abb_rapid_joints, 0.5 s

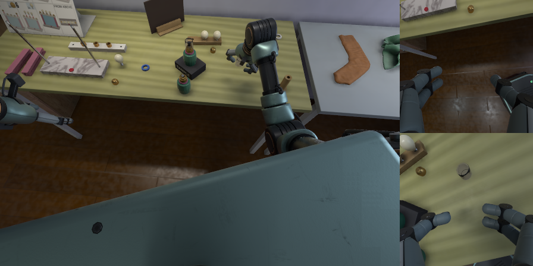R joints 25 12 94 8 -95 132, 614 -322 90, 42 -9 -90, -62 -75 -22, 47, tips 0 -33 129, 12 32 130, -12 32 130. L joints 9 56 132 55 -98 95, 459 344 203, 43 -3 -90, -46 -87 -19, 82, tips 0 50 145, 12 -49 146, -12 -49 146. Torso joints 672. Base. Camera 104 -9 631, 41 -11 -91, -26 -97 0
T_ROB_R: MoveAbsJ [24.9,12.2,94.5,7.6,-94.5,131.6], vmax, fine, tool0;
T_ROB_R: g_MoveTo 47.2;
T_ROB_R: Set_thumb [0.0,-32.5,129.3];
T_ROB_R: Set_index [11.5,31.6,130.5];
T_ROB_R: Set_middle [-11.5,32.0,130.4];
T_ROB_L: MoveAbsJ [9.3,55.9,132.3,54.9,-98.2,94.8], vmax, fine, tool0;
T_ROB_L: g_MoveTo 82.3;
T_ROB_L: Set_thumb [0.0,50.5,145.3];
T_ROB_L: Set_index [11.5,-48.9,146.3];
T_ROB_L: Set_middle [-11.5,-48.9,146.2];
Set_torso [671.9];
Set_base [0.0,0.0,0.0];

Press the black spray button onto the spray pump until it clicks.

T_ROB_R: MoveAbsJ [24.8,12.3,94.7,7.6,-94.7,131.6], vmax, fine, tool0;
T_ROB_R: g_MoveTo 47.1;
T_ROB_R: Set_thumb [0.0,-32.7,129.1];
T_ROB_R: Set_index [11.5,32.0,130.7];
T_ROB_R: Set_middle [-11.5,32.3,130.0];
T_ROB_L: MoveAbsJ [9.2,56.3,132.4,55.2,-97.9,95.1], vmax, fine, tool0;
T_ROB_L: Set_thumb [0.0,50.4,145.4];
T_ROB_L: Set_index [11.5,-49.2,146.2];
T_ROB_L: Set_middle [-11.5,-49.2,146.1];
Set_base [95.2,-79.6,0.1];
